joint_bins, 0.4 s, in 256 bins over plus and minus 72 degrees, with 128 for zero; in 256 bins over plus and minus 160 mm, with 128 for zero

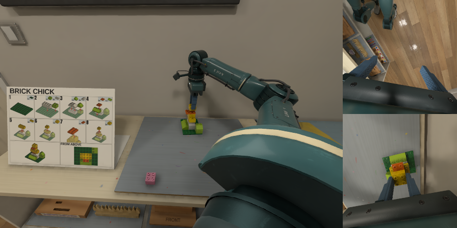R joints 69 85 -53 84 -93 105 -45, 386 -562 142, 1 1 -100, 69 -72 0, 31. L joints 3 117 31 124 -49 99 -136, 282 306 276, 0 0 -100, 0 100 0, 110. Torso joints 258. Base. Head -49 32. Camera 88 -67 448, 56 -64 -53, -75 -66 0

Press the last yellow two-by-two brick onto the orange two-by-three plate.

126 128 127 128 128 126 127 0 128 128 128 128 128 128 128 255 128 128 128 128 128 128
